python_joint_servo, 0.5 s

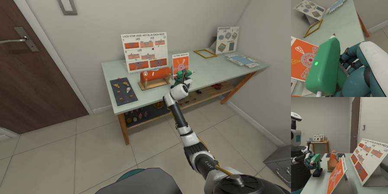R joints 26 24 98 -32 -67 134, 603 -489 98, 92 -19 -35, -21 -98 -4, 53, tips 15 6 124, 21 74 126, 4 74 125, -13 71 122, -27 70 109. Torso joints 196. Base. Camera 163 -34 506, 62 -27 -74, -34 -94 6
arm.servo_j([0.459, 0.425, 1.718, -0.560, -1.168, 2.331])
arm.gripper.move(0.053)
arm.move_thumb(0.015, 0.006, 0.124)
arm.move_index(0.021, 0.074, 0.126)
arm.move_middle(0.004, 0.074, 0.125)
arm.move_ring(-0.013, 0.071, 0.122)
arm.move_little(-0.027, 0.070, 0.109)
torso.move(0.196)
base.move(0.000, 0.000, 0.000)

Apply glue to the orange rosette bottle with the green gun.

arm.servo_j([0.472, 0.429, 1.732, -0.549, -1.186, 2.313])
arm.gripper.move(0.036)
arm.move_thumb(0.015, 0.013, 0.124)
arm.move_index(0.021, 0.073, 0.125)
arm.move_ring(-0.012, 0.069, 0.122)
arm.move_little(-0.027, 0.071, 0.109)
